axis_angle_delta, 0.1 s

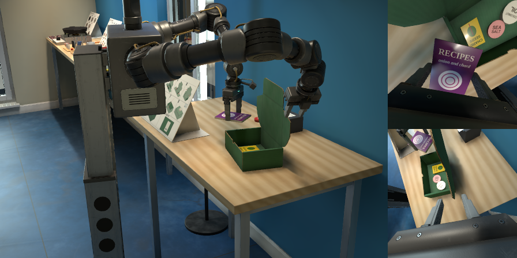R 580 -204 243, -3 57 -82, 100 1 -3, 44. L 456 154 136, 0 0 -100, -66 -75 -1, 94. Base. Camera -19 -1619 739, 16 93 -34, 98 -18 -3

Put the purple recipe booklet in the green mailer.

right position: 0.0 0.0 0.0
left position: 0.6 -4.7 0.0; rotation: 0.00 0.00 -1.00 20.5; gripper: 8.5
base: 0.0 0.0 0.0
